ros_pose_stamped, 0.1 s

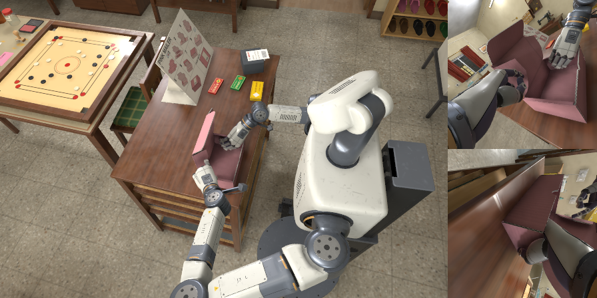R 425 -304 841, 70 -18 -69, 12 98 -14, 4, tips 11 38 122, 19 57 123, 4 58 122, -12 56 120, -27 59 109. L 453 -74 935, 22 -36 -91, -50 76 -42, 0, tips 33 -78 95, 30 -107 122, 5 -40 64, -10 -37 59, -22 -38 54. Base. Camera 229 424 1965, 15 -52 -84, -98 -18 -7
right_pose: {position: {x: 0.4246, y: -0.3045, z: 0.8413}, orientation: {x: 0.026, y: 0.918, z: -0.089, w: 0.384}}
right_gripper: {position: 0.0043}
right_thumb: {thumb_x: 0.0110, thumb_y: 0.0382, thumb_z: 0.1223}
right_index: {index_x: 0.0193, index_y: 0.0574, index_z: 0.1232}
right_middle: {middle_x: 0.0037, middle_y: 0.0576, middle_z: 0.1223}
right_ring: {ring_x: -0.0118, ring_y: 0.0563, ring_z: 0.1205}
right_little: {little_x: -0.0275, little_y: 0.0594, little_z: 0.1092}
left_pose: {position: {x: 0.4526, y: -0.0740, z: 0.9346}, orientation: {x: -0.278, y: 0.936, z: -0.209, w: 0.056}}
left_gripper: {position: 0.0000}
left_thumb: {thumb_x: 0.0328, thumb_y: -0.0784, thumb_z: 0.0948}
left_index: {index_x: 0.0301, index_y: -0.1069, index_z: 0.1224}
left_middle: {middle_x: 0.0053, middle_y: -0.0400, middle_z: 0.0640}
left_ring: {ring_x: -0.0095, ring_y: -0.0373, ring_z: 0.0590}
left_little: {little_x: -0.0221, little_y: -0.0376, little_z: 0.0545}
base: {forward: 0.0000, left: 0.0000, turn_left: 0.000}

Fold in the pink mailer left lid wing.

right_pose: {position: {x: 0.4244, y: -0.3061, z: 0.8323}, orientation: {x: 0.027, y: 0.920, z: -0.093, w: 0.379}}
right_gripper: {position: 0.0000}
right_thumb: {thumb_x: 0.0181, thumb_y: 0.0645, thumb_z: 0.1099}
right_index: {index_x: 0.0197, index_y: 0.0451, index_z: 0.1186}
right_middle: {middle_x: 0.0039, middle_y: 0.0555, middle_z: 0.1220}
right_ring: {ring_x: -0.0116, ring_y: 0.0542, ring_z: 0.1198}
right_little: {little_x: -0.0271, little_y: 0.0589, little_z: 0.1091}
left_pose: {position: {x: 0.4754, y: -0.0954, z: 0.9354}, orientation: {x: -0.335, y: 0.917, z: -0.204, w: 0.072}}
left_thumb: {thumb_x: 0.0328, thumb_y: -0.0778, thumb_z: 0.0956}
left_index: {index_x: 0.0306, index_y: -0.1142, index_z: 0.1194}
left_middle: {middle_x: 0.0053, middle_y: -0.0400, middle_z: 0.0639}
left_ring: {ring_x: -0.0095, ring_y: -0.0373, ring_z: 0.0589}
left_little: {little_x: -0.0221, little_y: -0.0377, little_z: 0.0545}
